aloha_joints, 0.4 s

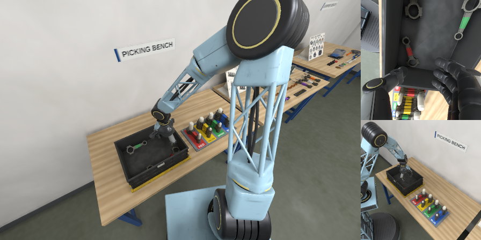R joints 12 25 43 130 -39 32 28, 515 204 966, 9 -1 -100, 83 55 7, 64, tips 0 -45 176, 30 43 178, 0 43 178, -30 42 178. Torso joints 519. Base. Camera 18 191 1669, 67 -10 -73, -15 -99 0
[0.208, 0.434, 0.756, 2.273, -0.678, 0.566, 0.484, 0.42, 0.000, -0.045, 0.176, 0.030, 0.043, 0.178, 0.000, 0.043, 0.178, -0.030, 0.042, 0.178, 0.519, 0.000, 0.000, 0.000]

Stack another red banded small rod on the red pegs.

[0.140, 0.437, 0.706, 2.276, -0.674, 0.541, 0.526, 0.43, 0.000, -0.045, 0.176, 0.030, 0.043, 0.178, 0.000, 0.043, 0.178, -0.030, 0.043, 0.178, 0.519, 0.000, 0.000, 0.000]
